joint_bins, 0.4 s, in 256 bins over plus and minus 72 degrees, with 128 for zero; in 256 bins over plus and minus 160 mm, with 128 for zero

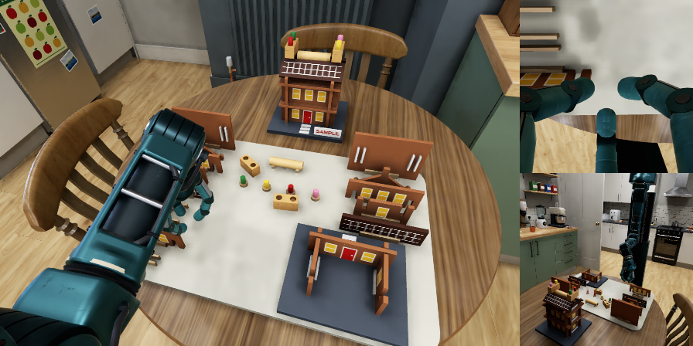R joints 2 -3 97 33 -73 121, 397 45 111, -2 -1 -100, -60 -80 2, 25, tips 0 -21 152, 18 10 153, -18 10 153. Torso joints 819. Base. Camera 100 -176 588, 66 15 -74, 17 -98 -5

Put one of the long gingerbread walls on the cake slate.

101 130 125 118 143 151 43 128 128 128 128 128 128 128 128 128 128 128 128 128
